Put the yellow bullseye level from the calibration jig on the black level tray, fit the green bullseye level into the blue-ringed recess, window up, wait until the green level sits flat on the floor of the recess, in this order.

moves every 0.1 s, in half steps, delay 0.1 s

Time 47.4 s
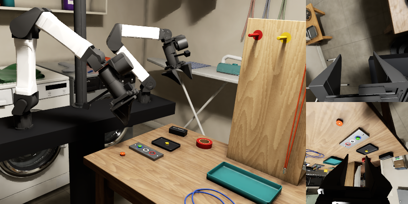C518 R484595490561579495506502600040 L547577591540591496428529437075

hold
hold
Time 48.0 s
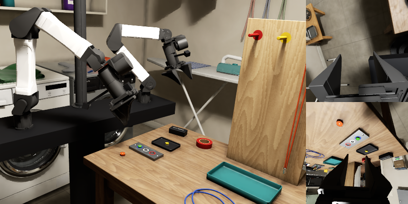C518 R484595490561579495506502600040 L547577591540591496428529437075

hold
hold
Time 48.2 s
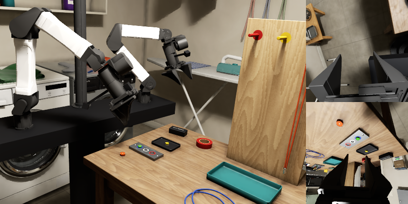C518 R484595490561579495506502600040 L547577591540591496428529437075

done
